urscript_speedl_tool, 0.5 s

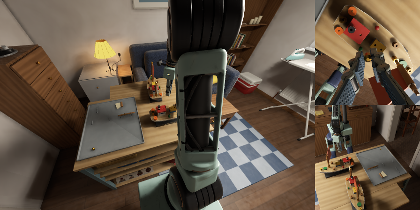R 71 429 547, -3 100 4, 38 -3 93, 15. Base. Head -16 45. Camera 1533, 0 71 71, 100 0 0

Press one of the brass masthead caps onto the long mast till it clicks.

speedl(in_tool([-0.166, 0.136, -0.079, -0.02, 0.00, 0.23]), a=5)
rq_move(255)
set_base([0.000, 0.000, 0.000])
set_head([0.00, 0.00])
